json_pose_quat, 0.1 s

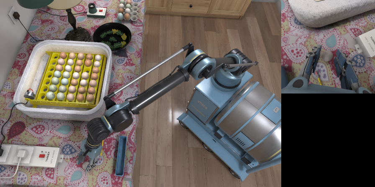R 371 1074 65, -7 51 -85, 99 14 1, 49. Camera 65 1012 1117, 35 -33 -88, -66 -75 2
{"arm": {"position": [0.371, 1.074, 0.065], "rotation": [0.202, -0.630, -0.728, -0.178], "gripper": 0.049}}

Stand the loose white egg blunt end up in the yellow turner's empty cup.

{"arm": {"position": [0.370, 1.077, 0.055], "rotation": [0.203, -0.629, -0.729, -0.178]}}
